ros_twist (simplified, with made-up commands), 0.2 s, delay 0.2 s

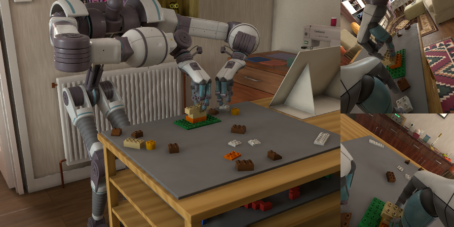R 647 78 82, 2 1 -100, 99 -11 2, 12, tips 21 36 153, 23 81 155, 9 56 79. L 611 240 59, 0 -1 -100, -32 95 -1, 22, tips 21 -29 153, 22 -87 155, 9 -55 93. Base. Camera 1788 -887 546, -77 55 -32, 59 81 -2

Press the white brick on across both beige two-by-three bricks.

right_twist: {linear: {x: -0.001, y: 0.000, z: -0.020}, angular: {x: 0.00, y: 0.00, z: 0.00}}
right_gripper: {position: 0.000}
right_thumb: {thumb_x: 0.000, thumb_y: 0.000, thumb_z: 0.000}
right_index: {index_x: 0.000, index_y: 0.000, index_z: 0.000}
right_middle: {middle_x: 0.000, middle_y: 0.000, middle_z: 0.000}
left_twist: {linear: {x: 0.002, y: 0.001, z: -0.007}, angular: {x: 0.00, y: 0.00, z: 0.00}}
left_gripper: {position: 0.022}
left_thumb: {thumb_x: 0.000, thumb_y: 0.000, thumb_z: 0.000}
left_index: {index_x: 0.000, index_y: 0.000, index_z: 0.000}
left_middle: {middle_x: 0.000, middle_y: 0.000, middle_z: 0.000}
cmd_vel: {linear: {x: 0.000, y: 0.000}, angular: {z: 0.00}}
